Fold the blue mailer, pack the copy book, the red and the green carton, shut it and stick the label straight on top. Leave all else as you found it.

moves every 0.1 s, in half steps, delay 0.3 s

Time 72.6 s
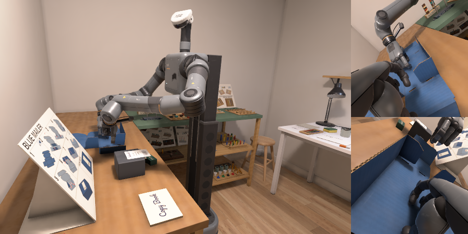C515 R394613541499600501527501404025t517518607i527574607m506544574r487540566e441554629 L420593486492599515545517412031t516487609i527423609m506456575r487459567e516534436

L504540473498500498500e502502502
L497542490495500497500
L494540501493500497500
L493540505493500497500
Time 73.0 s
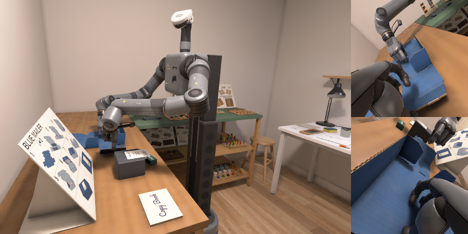C515 R394613541499600501527501404025t517518607i527574607m506544574r487540566e441554629 L424599477492599515545517412029t517485608i527423609m506456575r487459567e520533436

L491532507
L490522512498500498500
L488512516
L486506518
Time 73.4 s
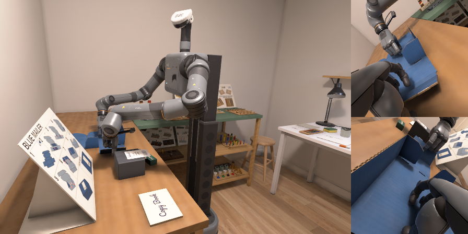C515 R394613541499600501527501404025t517518607i527574607m506544574r487540566e442553629 L424607477494599511545513412029t517485608i527423609m506456575r487459567e518535437

L487494520502500500500
L488480518506500501500
L488472516507500503500
L488472516507500503500
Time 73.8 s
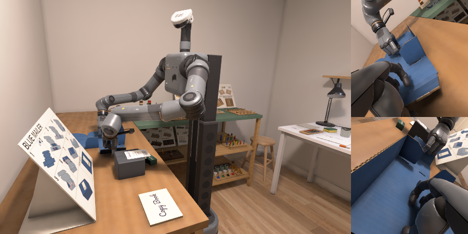C515 R394613541499600501527501404025t517518607i527574607m506544574r487540566e441553629 L422608481494599511545512411029t517485608i527423609m506456575r487459567e516537438

L486476518
L485482520
L488488516502500500500
hold
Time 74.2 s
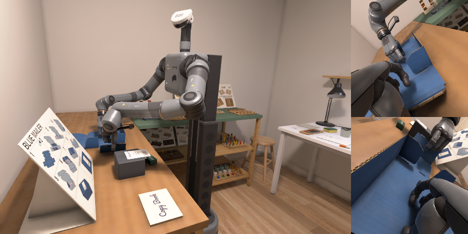C515 R394613541499600501527501404025t517518607i527574607m506544574r487540566e441553629 L421602485492599515545517412029t517485608i527423609m506456575r487459567e516537438

L494502499
Lt501499500
Lt501500500i500501500
L496506499i499505500
L496506499500502500500
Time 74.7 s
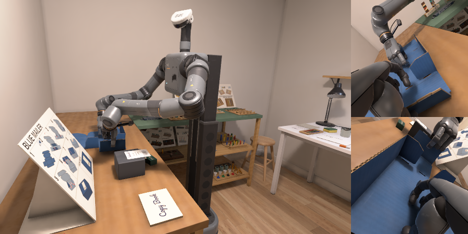C515 R394613541499600501527501404025t517518607i527574607m506544574r487540566e441553629 L420599488492598516545518412029t517485608i527423609m506456575r487459567e515536438

L495506497i500505500
L495506497502502500500i500505500
L495508497502502500500t499500500i499505500
Li499505500
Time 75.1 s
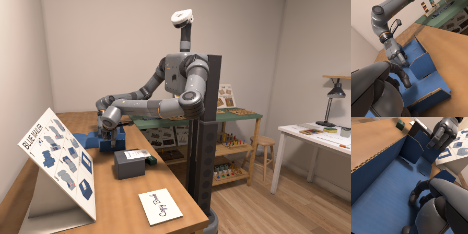C515 R394613541499600501527501404025t517518607i527574607m506544574r487540566e441553629 L420600488492598516544518412027t518485608i526427609m506456575r487459567e515536438

L495506497500502500500i500505500
L495506497i500505500
L495506497502502498500i499505500
L495506497502502498500i499505500
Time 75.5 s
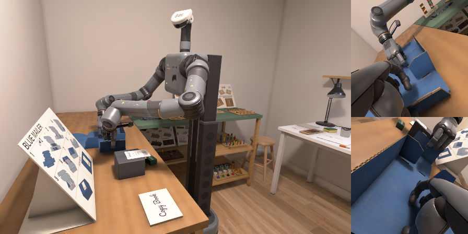C515 R394613541499600501527501404025t517518607i527574607m506544574r487540566e441553629 L420600488492598517543519412024t517485608i526433609m506456575r487459567e515537438

L495506497500502500500i499505500
Li499505500
Li499505500
Li499505500
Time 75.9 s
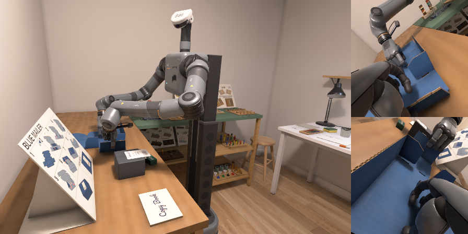C515 R394613541499600501527501404025t517518607i527574607m506544574r487540566e441553629 L420601488492598517542519411021t517485608i525439609m506456575r487459567e515537439

Li499505500
Lt500499500i500501499
Lt501496500i500502498m500500499r500500499
Lt501494499i500503497m500500497r500500497
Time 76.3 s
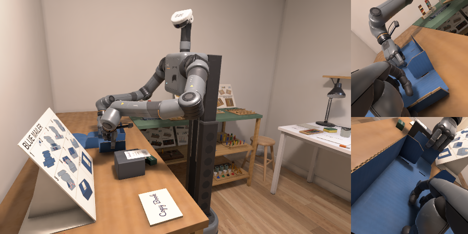C515 R394613541499600501527501404025t517518607i527574607m506544574r487540566e441553629 L420601487492598517541519411018t517485608i525445609m506456575r487459567e515537439

Lt501492499i500505497
Lm500500497r500500497
Lt500493498i499506498m500500497r500500497
Lt500494499i500505499m500500497r500500497
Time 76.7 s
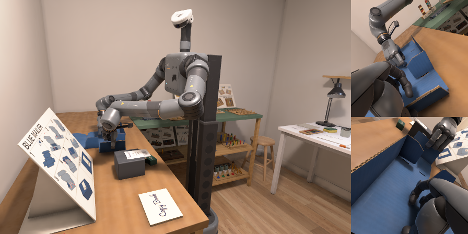C515 R394613541499600501527501404025t517518607i527574607m506544574r487540566e441553629 L420601487492598517541519411013t517482608i524448607m506456574r487459566e515537439

Lt500495499i500505499m500500497r500500497
Lt500493499i499505499m500500497r500500497
Lt500494498i500504499m500500497r500500497
Lm500500497r500499497
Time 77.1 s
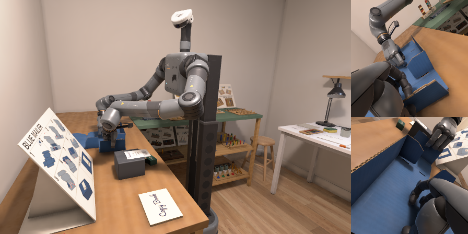C515 R394613541499600501527501404025t517518607i527574607m506544574r487540566e441553629 L420601487492598517541519411002t518474607i524455605m506456570r487459562e515537439

Li500504497m500500497
Lm500500497r500499498
Lm500499498
hold
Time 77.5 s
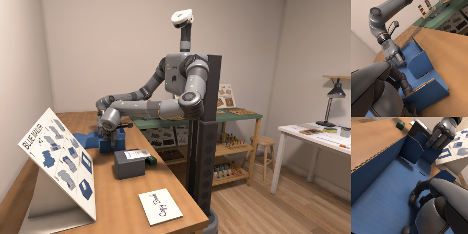C515 R394613541499600501527501404025t517518607i527574607m506544574r487540566e441553629 L420601487492598517541519411000t518471608i524456606m506456566r487459559e515537439

hold
hold
hold
hold
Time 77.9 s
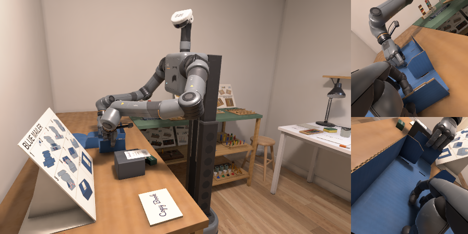C515 R394613541499600501527501404025t517518607i527574607m506544574r487540566e441553629 L420601487492598517541519411000t518471608i524456606m506455564r486458557e515537439

L493502505
L490498512500500498500
L488488514498502498500
L488478514498502498500
L490470512
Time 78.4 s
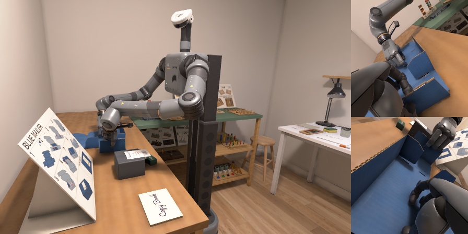C515 R394613541499600501527501404025t517518607i527574607m506544574r487540566e441553629 L420601488492598517541519411000t518471608i524456606m506454563r486458557e515537439

L489466510e495482491
L488466516
L485466520
L484468527
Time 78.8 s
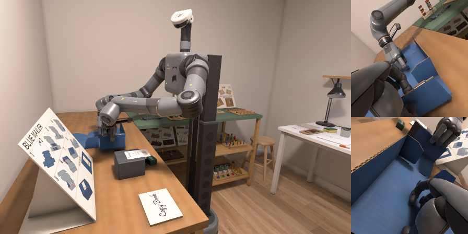C515 R394613541499600501527501404025t517518607i527574607m506544574r487540566e441553629 L419595490493599515541517410000t518471608i524456606m506454563r486458557e513536438

L480472529
L479478533
L479484535i499506495m500501500
L479488535
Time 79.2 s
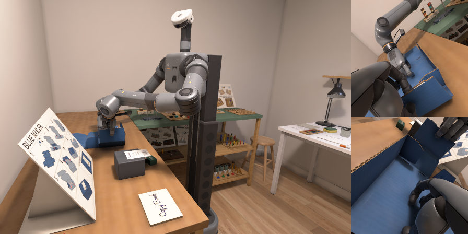C515 R394613541499600501527501404025t517518607i527574607m506544574r487540566e441553629 L418588495493599515541517410000t518471608i524456606m506454563r486458557e511533437

L479492533
L480496531
L482500529
L482504529
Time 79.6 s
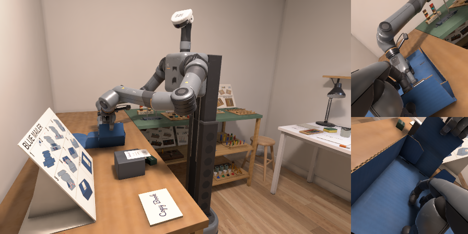C515 R394613541499600501527501404025t517518607i527574607m506544574r487540566e441553629 L415583502493599515541517410001t518472608i524455607m506454563r486458557e507533438

L482506527
L486510516
hold
hold
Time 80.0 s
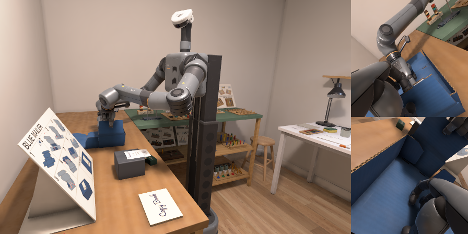C515 R394613541499600501527501404025t517518607i527574607m506544574r487540566e441553629 L412582509493599515541517410001t518472608i524454608m506454563r486458557e503534440

Lt500497498
L495512495t500498498i499506495
L498512484t500499499i500502498
L502512473t500501500i500499500m500500501
L505512467t500501500
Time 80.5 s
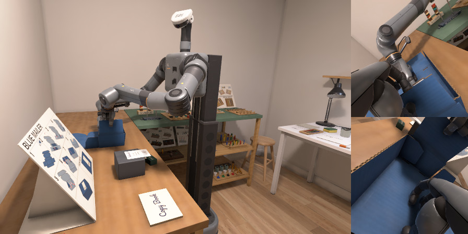C515 R394613541499600501527501404025t517518607i527574607m506544574r487540566e441553629 L412582510492599515541517410001t518472608i524454608m506454563r486458557e502535441

L505510467t500502500i500499501
L506508469t500503500i500498501
L504508471502500500500t500505500i501493501m500500501r500501502
L504510471504500499500t500509500i502482500m500501505r500501505
